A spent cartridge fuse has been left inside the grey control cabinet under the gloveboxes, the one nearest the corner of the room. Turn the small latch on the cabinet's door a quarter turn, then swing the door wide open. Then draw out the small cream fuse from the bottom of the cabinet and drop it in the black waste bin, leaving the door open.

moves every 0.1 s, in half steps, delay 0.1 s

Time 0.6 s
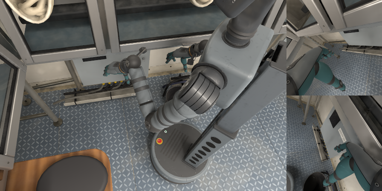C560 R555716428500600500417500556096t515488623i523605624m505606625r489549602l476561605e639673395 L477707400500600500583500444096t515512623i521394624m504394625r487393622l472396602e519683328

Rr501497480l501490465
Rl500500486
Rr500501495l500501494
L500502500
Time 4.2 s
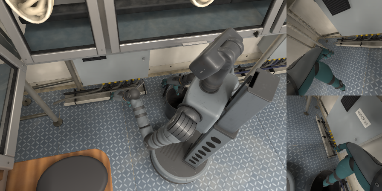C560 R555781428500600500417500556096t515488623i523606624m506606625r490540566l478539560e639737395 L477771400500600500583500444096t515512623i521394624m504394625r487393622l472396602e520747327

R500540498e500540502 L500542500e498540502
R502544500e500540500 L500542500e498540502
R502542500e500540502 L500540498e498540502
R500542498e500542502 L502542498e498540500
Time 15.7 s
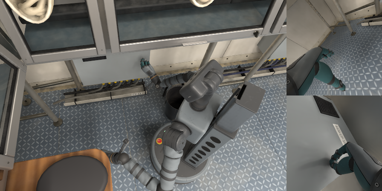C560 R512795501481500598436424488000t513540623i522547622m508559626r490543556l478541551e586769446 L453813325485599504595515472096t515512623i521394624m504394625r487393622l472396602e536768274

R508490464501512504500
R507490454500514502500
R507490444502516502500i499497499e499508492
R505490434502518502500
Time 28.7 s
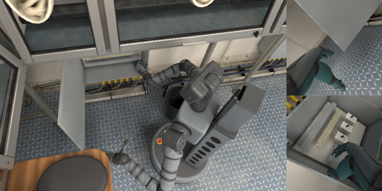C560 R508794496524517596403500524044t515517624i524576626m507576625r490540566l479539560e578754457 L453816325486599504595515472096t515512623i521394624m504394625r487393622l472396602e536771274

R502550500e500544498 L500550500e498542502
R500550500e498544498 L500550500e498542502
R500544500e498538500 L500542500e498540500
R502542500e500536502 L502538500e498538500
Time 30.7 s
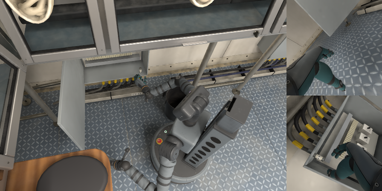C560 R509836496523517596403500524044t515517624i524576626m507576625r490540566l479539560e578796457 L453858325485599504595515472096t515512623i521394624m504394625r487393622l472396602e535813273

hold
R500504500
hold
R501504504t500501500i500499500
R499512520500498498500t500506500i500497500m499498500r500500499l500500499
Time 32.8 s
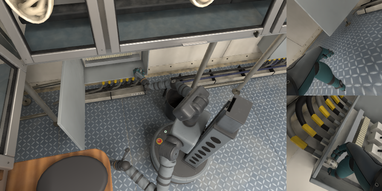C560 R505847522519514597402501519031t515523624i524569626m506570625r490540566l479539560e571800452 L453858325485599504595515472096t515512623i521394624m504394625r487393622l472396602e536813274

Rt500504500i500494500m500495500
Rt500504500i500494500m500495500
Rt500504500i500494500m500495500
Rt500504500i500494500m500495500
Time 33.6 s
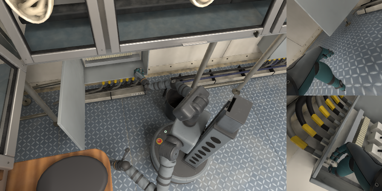C560 R505847522519514597402501519018t515527624i524560626m507560626r490540566l479539560e571800452 L453858325485599504595515472096t515512623i521394624m504394625r487393622l472396602e536813274

Rt501514497i499493498m500497498r500500497l501500497
Rt501515496i499492497m499495497
R500498498r500500497l501501497
R501490496r500500497l501501497
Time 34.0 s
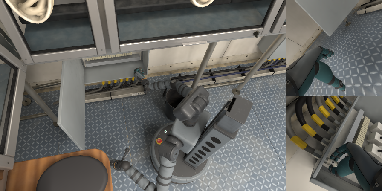C560 R505846522519514597402501519016t514529624i524559626m506560625r490540562l479539556e571800452 L453858325485599504595515472096t515512623i521394624m504394625r487393622l472396602e536813274

R502478489r500500497
R507464479r500500497l500500498
R508452464e533468529
R512446447t502513497r500501497l500500498e535466529
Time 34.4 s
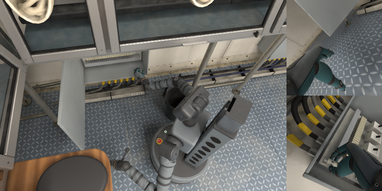C560 R506839517519514597402500519016t514529624i524559626m506560625r490540559l479540554e577795457 L453858325485599504595515472096t515512623i521394624m504394625r487393622l472396602e536813274

R514448435e534472523
R513456443
R510468460m500495498r499501499l500501499
R505484479
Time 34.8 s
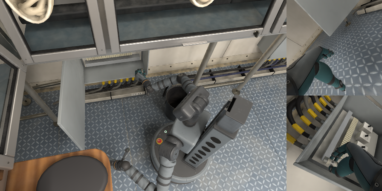C560 R509829505519514597402501519016t514529625i524559626m506560625r490541557l479540552e582791461 L453858325485599504595515472096t515512623i521394624m504394625r487393622l472396602e535813274

hold
Rr500501499l500501499
R500502500
R504500499498500500500
R519492495490496500500
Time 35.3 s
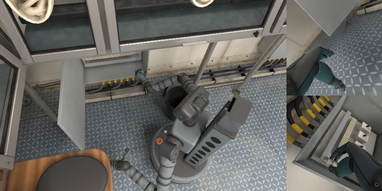C560 R509829505519514597402501519016t514529625i524559626m506560625r490542556l478542551e583791461 L453858325485599504595515472096t515512623i521394624m504394625r487393622l472396602e535813274

R539480491481492497500
R557472489473490494500
R566468485467490495500
R568464483465488496500
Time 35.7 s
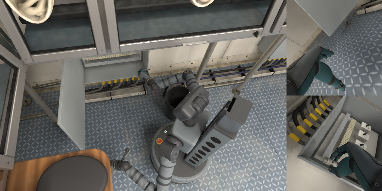C560 R518824502514529595401506513016t514529625i524559626m506560625r490542556l478542551e599782465 L453858325485599504595515472096t515512623i521394624m504394625r487393622l472396602e535813274

R570464482464488494500
R570468482464488494500
R570472480464488494500
R569476478464488494500
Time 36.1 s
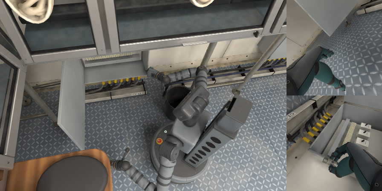C560 R535817497506556583401513499016t514529625i524559626m506560625r490542556l478542551e620771462 L453858325485599504595515472096t515512623i521394624m504394625r487393622l472396602e535813274

R571482474464488494500
R570490468464488494500
R567498463463488494500
R566506457463488496500
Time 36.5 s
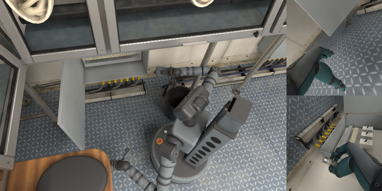C560 R550815489502576565402515486016t514529625i524559626m506560625r490542556l478542551e636765453 L453858325485599504595515472096t515512623i521394624m504394625r487393622l472396602e535813274

R567516452465488496500t503514496r500501500e553488455
R568528444464486494500e543492456
R564538437464486494500e541494457
R564544435464488494500
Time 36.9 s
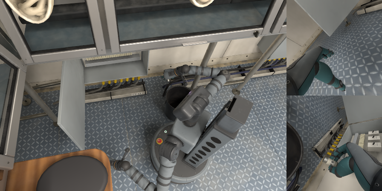C560 R562819478500589546404513474016t515529624i524559626m506560625r490543556l478542551e647763443 L453858325485599504595515472096t515512623i521394624m504394625r487393622l472396602e535813274

R564546437464490494500
R565548443468490493500
R563546449471490495500
R560544456475492494500
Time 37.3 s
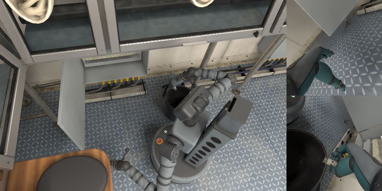C560 R576829464501597523407509463016t515529624i524559626m506560625r490543556l478542551e653761435 L453858325485599504595515472096t515512623i521394624m504394625r487393622l472396602e535813274

R555540463479492495500
R546534472485494496500
R533526480489496498500t501510498i499494499m500497499
R518514489t500503500i500498500m500499500
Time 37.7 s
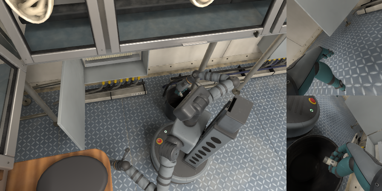C560 R587837456502600509410506458016t515529624i524559626m506560625r490543556l478542551e655761431 L453858325485599504595515472096t515512623i521394624m504394625r487393622l472396602e535813274

R506504497t500499500i500501500m500501500
Rt500499500m500501500
Rt500499499i500502499m500502499
R500502500t500498500i500503500m500503500
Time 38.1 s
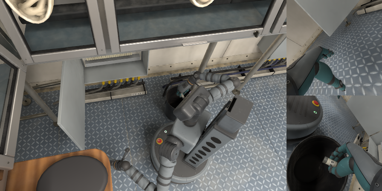C560 R589838455503600507410505457020t515527625i525561626m506562625r490543556l478542551e655761431 L453858325485599504595515472096t515512623i521394624m504394625r487393622l472396602e535813274

Rt500494500i500508500m500507500r500499502l500499501
Rt500490500i499513500m500512501l500499504
Rt500491499i499513499m500512500r500498506l500499503
Rt500495500r500499504l501499505
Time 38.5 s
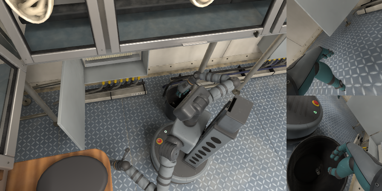C560 R589838455503600507410506457040t515518624i524574626m506573625r490541559l478540554e655761431 L453858325485599504595515472096t515512623i521394624m504394625r487393622l472396602e535813274

Rl500500503
Ri500501500r500500502l500500503
Rr500500502l500500502
Rr500500502
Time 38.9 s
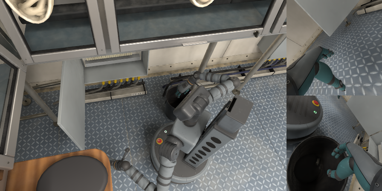C560 R589838455503600507410506457046t515516625i524577625m506577625r490541563l478540557e655761431 L453858325485599504595515472096t515512623i521394624m504394625r487393622l472396602e535813274

Rr500500502
Rr500500502l501500501
hold
R500498500t500497500i500503500m500504500r500499501l501499501
R500484498t500491500i500509500m500509500
R500466498t500488500i500511500m500512500
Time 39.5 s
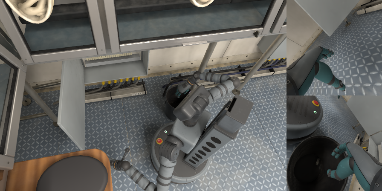C560 R589837455503600507410506457049t515515625i524579625m506579625r490540566l479539560e656760430 L453858325485599504595515472096t515512623i521394624m504394625r487393622l472396602e535813274

R502452498500498500500
R502448498i500504500e509498480
R500454498e509500482
R500466500
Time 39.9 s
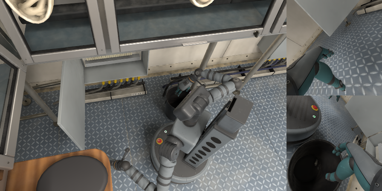C560 R589825455502600508410506456070t515504625i524589625m506589625r490540566l479539560e657760427 L453858325485599504595515472096t515512623i521394624m504394625r487393622l472396602e535813274

R500484500
hold
R500502500
hold
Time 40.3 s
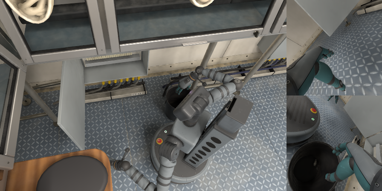C560 R589823455503600507410506456071t514504625i524589625m506589625r490540566l479539560e658759426 L453858325485599504595515472096t515512623i521394624m504394625r487393622l472396602e535813274

hold
hold
hold
hold
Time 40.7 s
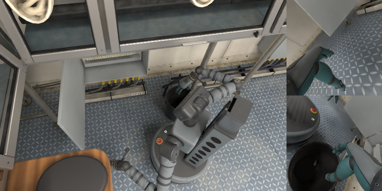C560 R589823455503600507410506456071t514504625i524589625m506589625r490540566l479539560e658759426 L453858325485599504595515472096t515512623i521394624m504394625r487393622l472396602e535813274

hold
hold
hold
hold
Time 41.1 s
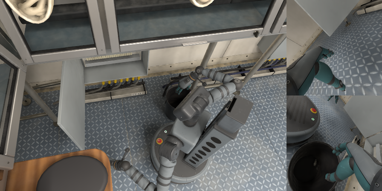C560 R589823455503600507410506456071t514504625i524589625m506589625r490540566l479539560e658759426 L453858325485599504595515472096t515512623i521394624m504394625r487393622l472396602e535813274

done
